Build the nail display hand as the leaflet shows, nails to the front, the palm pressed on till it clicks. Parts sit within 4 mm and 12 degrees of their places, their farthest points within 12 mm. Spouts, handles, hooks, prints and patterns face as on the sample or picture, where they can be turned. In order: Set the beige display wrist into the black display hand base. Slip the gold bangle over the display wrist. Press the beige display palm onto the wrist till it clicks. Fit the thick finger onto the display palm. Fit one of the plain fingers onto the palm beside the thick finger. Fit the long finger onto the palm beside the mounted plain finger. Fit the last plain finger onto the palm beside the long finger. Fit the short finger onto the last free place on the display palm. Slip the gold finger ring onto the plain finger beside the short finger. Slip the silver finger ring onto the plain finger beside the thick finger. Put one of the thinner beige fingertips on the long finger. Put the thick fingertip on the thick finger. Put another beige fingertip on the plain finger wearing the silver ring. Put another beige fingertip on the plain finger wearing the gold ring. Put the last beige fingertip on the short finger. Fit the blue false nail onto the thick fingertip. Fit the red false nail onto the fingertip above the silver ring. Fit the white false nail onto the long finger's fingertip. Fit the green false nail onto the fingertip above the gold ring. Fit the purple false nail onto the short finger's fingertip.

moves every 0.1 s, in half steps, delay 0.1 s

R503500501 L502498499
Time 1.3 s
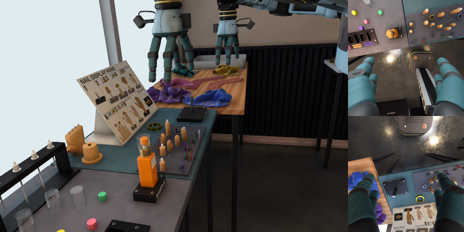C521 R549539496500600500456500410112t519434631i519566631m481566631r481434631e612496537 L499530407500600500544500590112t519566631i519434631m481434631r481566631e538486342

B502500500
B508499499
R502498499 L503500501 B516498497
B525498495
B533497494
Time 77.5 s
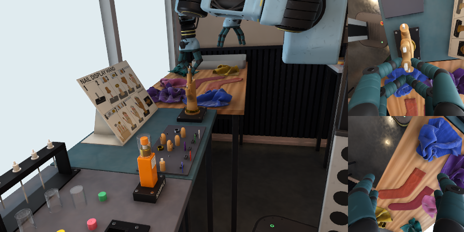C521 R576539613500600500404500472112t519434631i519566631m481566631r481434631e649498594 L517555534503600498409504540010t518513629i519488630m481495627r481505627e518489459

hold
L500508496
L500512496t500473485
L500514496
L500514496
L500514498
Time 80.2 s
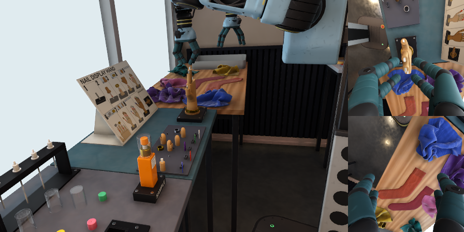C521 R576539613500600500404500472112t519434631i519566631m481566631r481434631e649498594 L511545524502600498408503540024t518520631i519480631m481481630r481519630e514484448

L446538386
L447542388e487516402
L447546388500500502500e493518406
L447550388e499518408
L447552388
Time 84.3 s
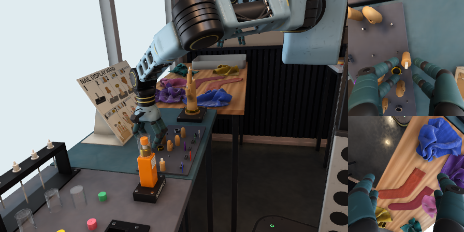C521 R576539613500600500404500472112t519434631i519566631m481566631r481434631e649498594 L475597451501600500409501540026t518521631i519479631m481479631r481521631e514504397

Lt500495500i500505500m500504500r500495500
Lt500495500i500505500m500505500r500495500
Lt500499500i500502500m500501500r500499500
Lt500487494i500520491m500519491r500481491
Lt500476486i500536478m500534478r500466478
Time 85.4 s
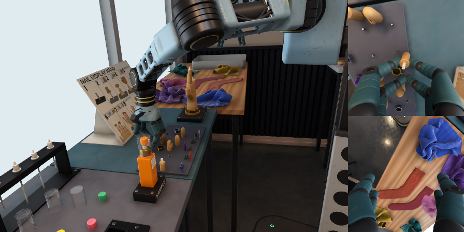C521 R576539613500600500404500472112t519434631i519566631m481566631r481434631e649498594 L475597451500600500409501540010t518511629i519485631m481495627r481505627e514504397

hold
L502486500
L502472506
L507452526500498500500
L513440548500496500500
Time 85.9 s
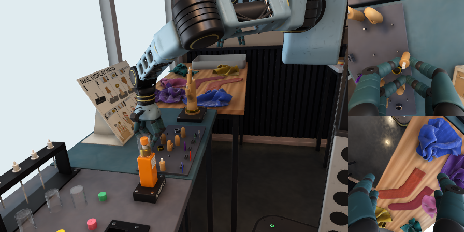C521 R576539613500600500404500472112t519434631i519566631m481566631r481434631e649498594 L475595451500600500409500540010t519511629i519485631m481495627r481505627e515503397

L520430575500494500500
L525428593500492498500e480470555
L529426605498492498500
L531428611498492498500
L533430611498492498500
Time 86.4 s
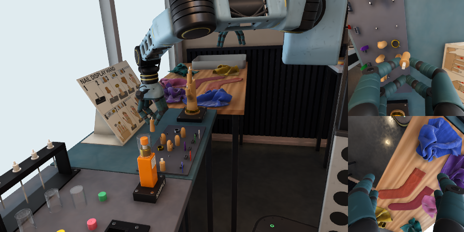C521 R576539613500600500404500472112t519434631i519566631m481566631r481434631e649499594 L479581467501600500407501536010t519511629i519485631m481495627r481505627e512498404

L534432613500490496500
L535434611500490496500t499472483i500544464m500534472
L537438613500490496500
L538440613500490498500
L540442615500490498500
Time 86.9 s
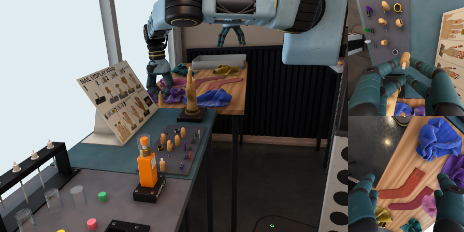C521 R576539613500600500404500472112t519434631i519566631m481566631r481434631e649499594 L486567492503600498405503530010t518511629i519485631m481495627r481505627e509493422

L540442615500490498500
L544444615500490498500
L546446615502490498500
L549450613502490498500
L553456612502490498500
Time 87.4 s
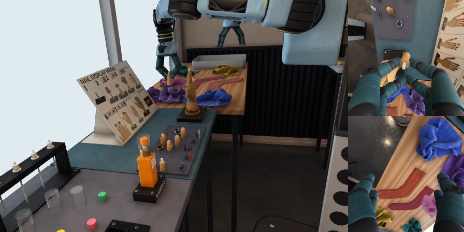C521 R576539613500600500404500472112t519434631i519566631m481566631r481434631e649499594 L495554518505600497403505522010t518511629i519485631m481495627r481505627e512490445

L559464608500490498500
L563478594500490498500
L566492574500490498500
L563512540502492498500t501473484m500533472
L556528512502494498500
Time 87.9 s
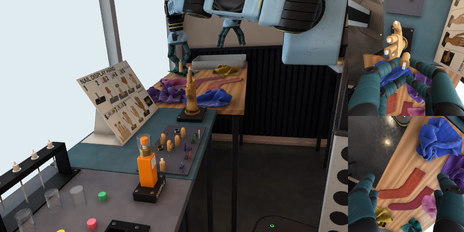C521 R576539613500600500404500472112t519434631i519566631m481566631r481434631e649499594 L507548540507600497401508515010t518511629i519485631m481495627r481505627e523490467

L542536489e490502488
L529534479
L517522481
L510510488
hold
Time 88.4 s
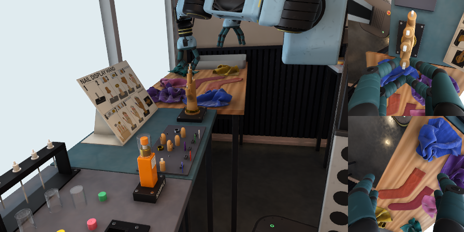C521 R576539613500600500404500472112t519434631i519566631m481566631r481434631e649498594 L516554541508600498401508512010t519511629i519485631m481495627r481505627e522491466

hold
Lt499473484i501544463
hold
hold
L500498494
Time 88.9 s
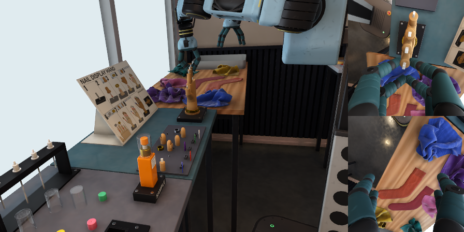C521 R576539613500600500404500472112t519434631i519566631m481566631r481434631e649498594 L516554540508600498401508512010t518511629i519485631m481495627r481505627e522491465

hold
hold
hold
L502502496500498502500
L502506496500496502500
L502510496
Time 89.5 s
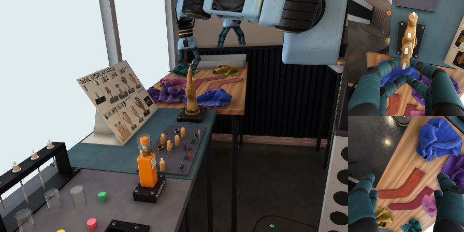C521 R576539613500600500404500472112t519434631i519566631m481566631r481434631e649498594 L516554540508600498401508512010t518511629i519485631m481495627r481505627e522491465

L500514494
L500516496
L500516496
L502512496
hold
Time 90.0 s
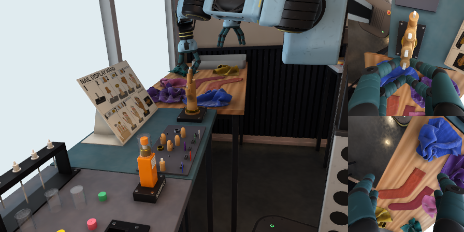C521 R576539613500600500404500472112t519434631i519566631m481566631r481434631e649498594 L516557540508600498401508510010t518511629i519485631m481495627r481505627e521492465

hold
hold
L500512498
L500520498
L500526496
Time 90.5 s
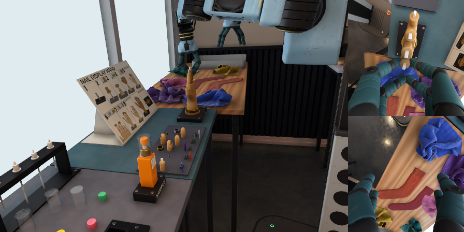C521 R576539613500600500404500472112t519434631i519566631m481566631r481434631e649498594 L516558540507600498401508510009t518511629i519486631m481495627r481505627e522492465

L500526496502500500500
L500522496
Lt501471482i500543467
hold
hold
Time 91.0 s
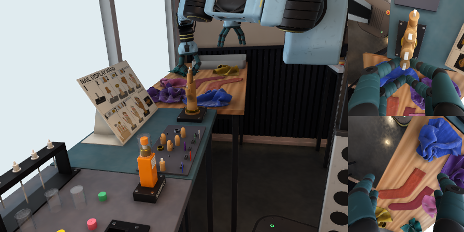C521 R576539613500600500404500472112t519434631i519566631m481566631r481434631e649498594 L516559540507600498401507510009t518511629i519485630m481495627r481505627e522493466

L500512496
L500504496t500478488i500536478m500527481r500473481
L500502496t500492497i500514495m500510495r500490495
Lt500501500i500499500m500499500r500501500
Lt500503500i500497500m500497500r500503500
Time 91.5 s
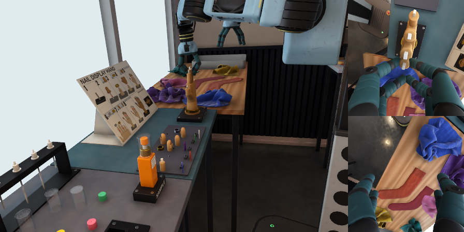C521 R576539613500600500404500472112t519434631i519566631m481566631r481434631e649499594 L516559540507600498401508510011t518511629i519484631m481495628r481505628e522493466

Lt500504500i500497500m500497500r500503500
hold
hold
Lt500499500
L502496498t500501501i500501500m500494501r500506501
L502482498t500503501i500501500m500492502r500508502
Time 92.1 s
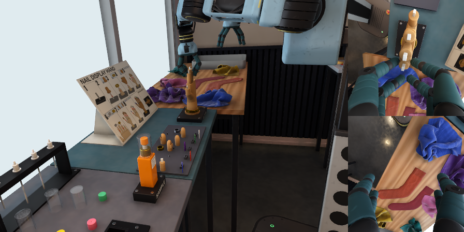C521 R576539613500600500404500472112t519434631i519566631m481566631r481434631e649498594 L516560540507600498401508510018t518515629i519481631m481491628r481509628e521493465

L502466498t500506502i500498501m500490503r500510503
L502448496i500498500m500492502r500508502
L502438494i500498500
L499434482500504500500m500497501r500503501
L495438466500510500500
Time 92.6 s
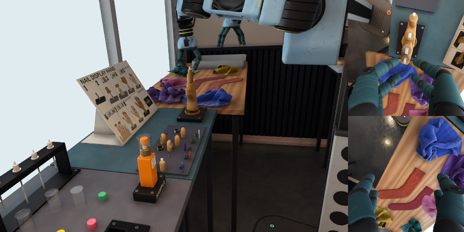C521 R576539613500600500404500472112t519434631i519566631m481566631r481434631e649498594 L516552540507600498401507510025t518520631i519479631m481481630r481519631e521489464

L486450434500520500500
L481464405500530502500m500499500r500501500
L476482379500536502500
L474494367500540502500
L472506361500542502500
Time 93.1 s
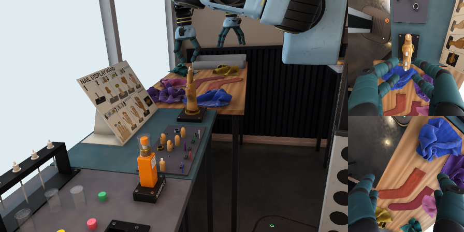C521 R576539613500600500404500472112t519434631i519566631m481566631r481434631e649498594 L513542526506600498404506526026t518521631i519479631m481479631r481521631e515483450

L472514361500544502500
L472522363498544500500
L472526363498544500500e496516376
L472528363498542502500e506518376
L472530363500542502500e516522375
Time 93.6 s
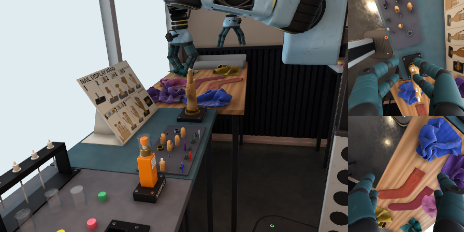C521 R576539613500600500404500472112t519434631i519566631m481566631r481434631e649498594 L507545497503600498416504555026t518521631i519479631m481479631r481521631e510484422

L474532363500542502500
L474536365500542500500
L474538365500542500500
L472538365500542500500
L472538365500542502500
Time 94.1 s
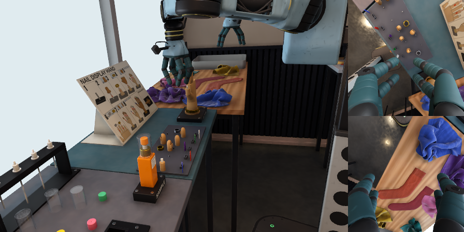C521 R576539613500600500404500472112t519434631i519566631m481566631r481434631e649498594 L501552468501600498437502578026t518521631i519479631m481479631r481521631e516491394

L474540365500542502500
L474542367500542502500
L474542367500542500500
L474542373500540500500
L476538383500536502500
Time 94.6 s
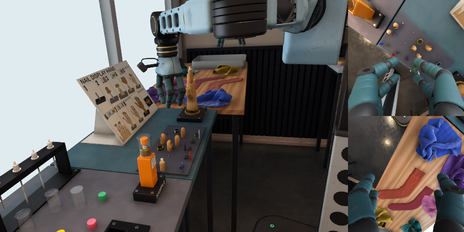C521 R576539613500600500404500472112t519434631i519566631m481566631r481434631e649498594 L495560440500600500464500593026t518521631i519479631m481479631r481521631e532500373

L483532406500528502500
L488522432500520502500
L495512462498512500500e518510491
Le506510498
hold
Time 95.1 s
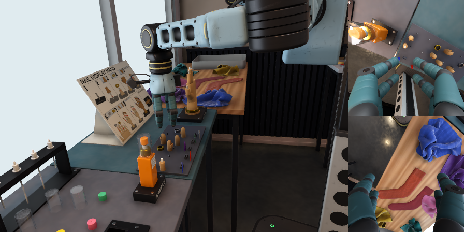C521 R576539612500600500404500472112t519434631i519566631m481566631r481434631e649498594 L491567421500600501484499599026t518521631i519479631m481479631r481521631e543505366

hold
hold
L502514500
L502530500
L502548500
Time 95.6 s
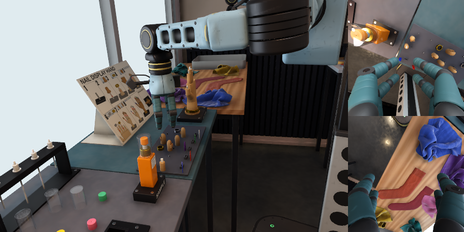C521 R576539613500600500404500472112t519434631i519566631m481566631r481434631e649498594 L491567421500600500485500599026t518521631i519479631m481479631r481521631e543506366

L502558500
L502564500
L502566500
L502566498
L502566500
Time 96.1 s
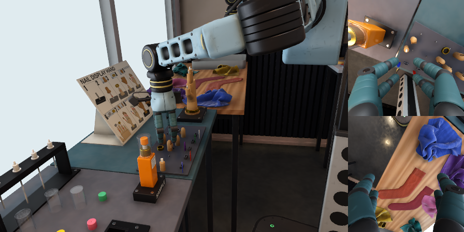C521 R576539613500600500404500472112t519434631i519566631m481566631r481434631e649498594 L490580421500600499484501599026t518521631i519479631m481479631r481521631e541505367

L502562498
L502558500
L502550498
L502544500
L502538498
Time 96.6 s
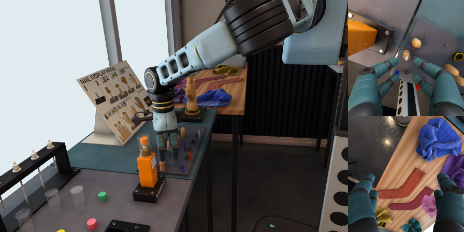C521 R576539613500600500404500472112t519434631i519566631m481566631r481434631e649498594 L490593421500600499485501599026t518521631i519479631m481479631r481521631e536505370

L504532500
L502520500
L502510500
hold
Lt500495500i500505500m500506500r500494500
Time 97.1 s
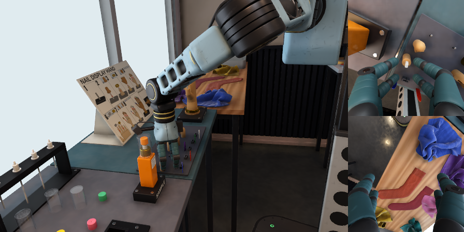C521 R576539613500600500404500472112t519434631i519566631m481566631r481434631e649498594 L490600421500600500484500599026t518521631i519479631m481479631r481521631e534505372

Li500510500m500510500r500490500
Lt500495500i500504500m500505500r500495500
Lt500495500i500505500m500505500r500495500
Lt500495498i500508497m500508497r500492497
Lt500483492i500527486m500526486r500474486
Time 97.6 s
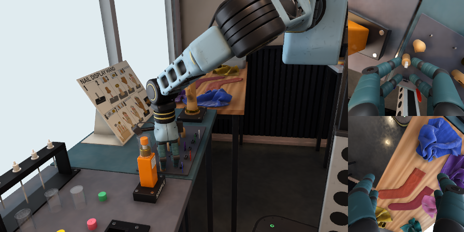C521 R576539613500600500404500472112t519434631i519566631m481566631r481434631e649498594 L491600421500600500484500599015t518515631i519485631m481486631r481514631e534505372

Lt501473484i500540471m500538472r500462472
Lt501472482i500542467m500534472r500466472
Lt500471482i500543466m500534472r500466472
hold
Li500543465r500466471
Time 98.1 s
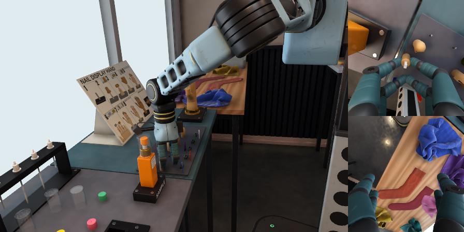C521 R576539613500600500404500472112t519434631i519566631m481566631r481434631e649498594 L491600421500600500484500599009t519512629i519487630m481495627r481505627e534505372

hold
hold
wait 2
L502498502
hold
hold
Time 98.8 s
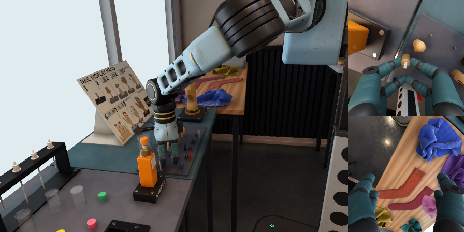C521 R576539613500600500404500472112t519434631i519566631m481566631r481434631e649498594 L491600421500600500484500599009t518512629i519487630m481495627r481505627e534505372

hold
L502484500
L502464502
L502438508500498500500
L504418516500496500500
L505400534500490500500
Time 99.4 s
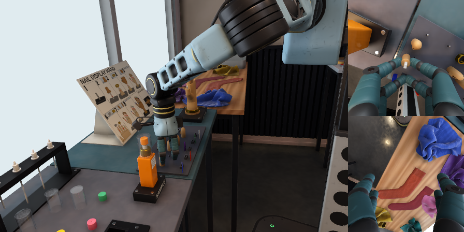C521 R576539613500600500404500472112t519434631i519566631m481566631r481434631e649498594 L491595422500600500484500599009t518512629i519487630m481495627r481505627e536505371

L508392554500486500500
L508392574500480500500
L509398590500476498500
L511408602500472498500
L513416610498472498500
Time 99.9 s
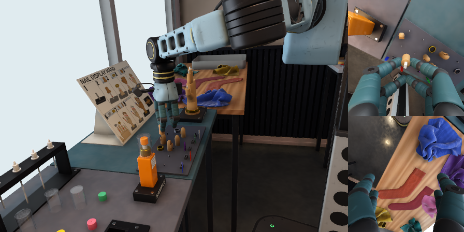C521 R576539613500600500404500472112t519434631i519566631m481566631r481434631e649498594 L492573434499600500473500596009t518512629i519487630m481495627r481505627e534503372

L516426616498470500500
L516432620500468500500
L516440624500466500500e435462594
L516446626500466498500t500472483i500544464e441456602
L518452628500464500500
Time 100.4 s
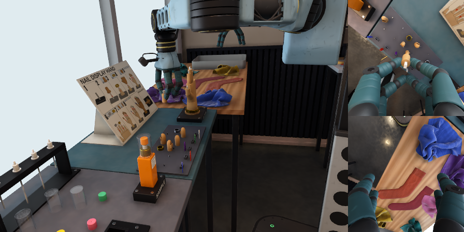C521 R576539613500600500404500472112t519434631i519566631m481566631r481434631e649498594 L494557459500600499452501588009t518512629i519487630m481495627r481505627e520496388

L518458630500464500500
L520462629500464500500
L520466631502464500500
L522472631502462500500
L522476631502460500500
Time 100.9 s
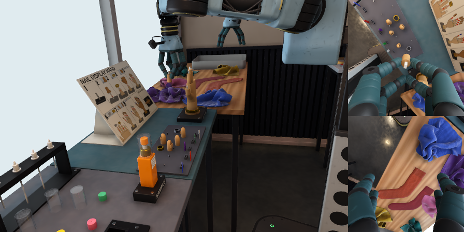C521 R576539613500600500404500472112t519434631i519566631m481566631r481434631e649498594 L498547487501600497430503572009t518512629i519487630m481495627r481505627e510488413

L524480631502460500500
L524484631502460500500
L526490631502460500500
L528496631502460500500
L532504629502458500500
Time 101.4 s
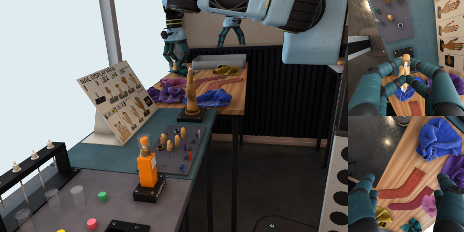C521 R576539613500600500404500472112t519434631i519566631m481566631r481434631e649498594 L503543517502600497412503548009t518512629i519487630m481495627r481505627e512486442

L534512623502458500500
L539526609500460500500
L543536593502462502500
L544548561502470502500
L541554529502476502500
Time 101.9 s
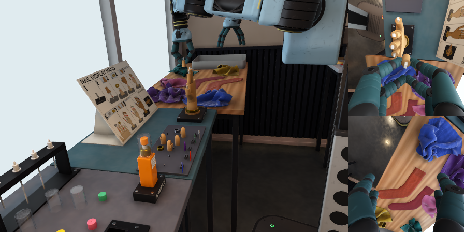C521 R576539613500600500404500472112t519434631i519566631m481566631r481434631e649498594 L511547543504600497402505519009t518512629i519487630m481495627r481505627e524491469

L532552499502486500500
L523542483502492500500
L513526482
hold
hold
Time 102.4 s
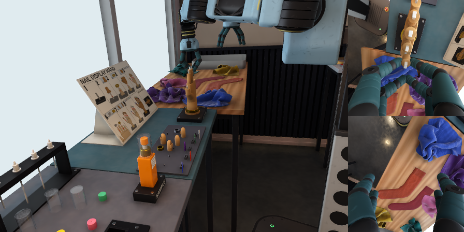C521 R576539613500600500404500472112t519434631i519566631m481566631r481434631e649498594 L518557546504600499400504508009t518512629i519487630m481495627r481505627e525495470

hold
hold
L502498496
hold
hold
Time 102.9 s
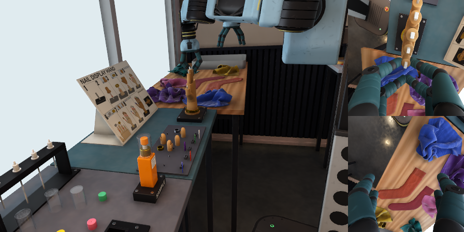C521 R576539613500600500404500472112t519434631i519566631m481566631r481434631e649498594 L518557546504600499400504508009t518512629i519487630m481495627r481505627e525495470

L502502496t501473484i500544463
L502506496500500502500
L502512494
L500514494
L500518496
